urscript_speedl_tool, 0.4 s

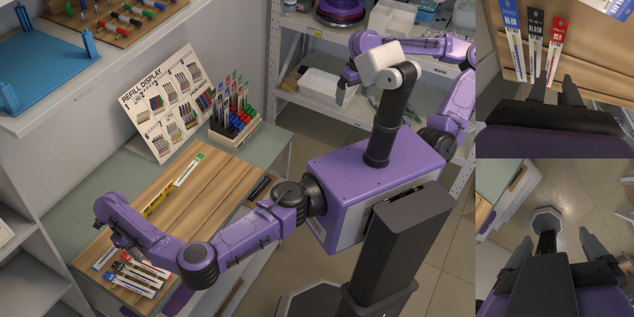R 373 968 1179, 0 100 0, 90 0 43, 94. L -312 1190 719, 25 96 -11, 42 -1 91, 32. Base. Camera 1265, -1 73 68, 100 1 0

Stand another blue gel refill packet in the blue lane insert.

speedl(in_tool([0.000, 0.000, 0.000, 0.00, 0.00, 0.00]), a=5) # right
rq_move(0) # right
speedl(in_tool([0.028, -0.169, 0.042, -0.02, -0.30, -0.05]), a=5) # left
rq_move(167) # left
set_base([0.000, 0.000, 0.000])
